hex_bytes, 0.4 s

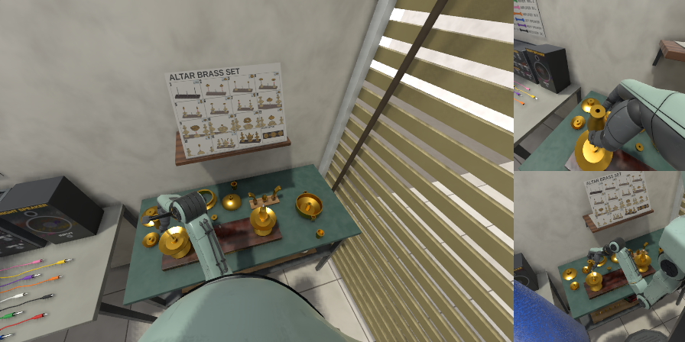R -354 618 327, -45 87 -21, -43 0 90, 21, tips 19 28 149, 20 83 150, 8 54 76, -13 51 67. Base. Head -12 46. Camera 902, 0 72 69, 100 0 0

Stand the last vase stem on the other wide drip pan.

7CE804863800800800F33800800800800800800800800800800800800800800800800800
